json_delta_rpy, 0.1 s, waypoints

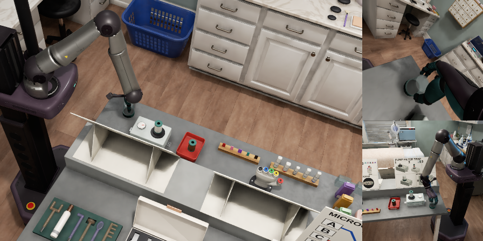R 366 200 921, 0 0 -100, -39 92 0, 54, tips 15 11 125, 24 82 126, 6 79 125, -10 40 66, -22 39 59. Base. Camera 799 -988 2514, -8 59 -80, 96 27 10

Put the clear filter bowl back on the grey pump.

{"arm": {"position": {"x": -0.1, "y": -1.0, "z": -7.9}, "rotation": {"roll": -0.1, "pitch": -0.4, "yaw": 0.0}, "grip": 0.50, "thumb": {"thumb_x": 0.0, "thumb_y": 5.2, "thumb_z": 0.0}, "index": {"index_x": 0.0, "index_y": -6.1, "index_z": 0.0}, "middle": {"middle_x": 0.0, "middle_y": 2.5, "middle_z": 0.3}, "ring": {"ring_x": -0.1, "ring_y": 0.0, "ring_z": -0.2}, "little": {"little_x": 0.7, "little_y": 0.9, "little_z": -0.6}}, "base": {"forward": 0.3, "left": -0.1, "turn_left": 0.0}}
